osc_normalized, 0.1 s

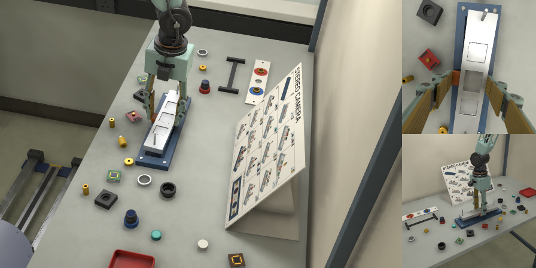R 634 313 869, -5 1 -100, 100 -5 -5, 71. Base. Camera 889 -829 1851, -9 74 -67, 98 19 8

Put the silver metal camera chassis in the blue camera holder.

[0.002, 0.004, -0.012, 0.001, -0.001, 0.024, 0.30, 0.000, 0.000, 0.000]
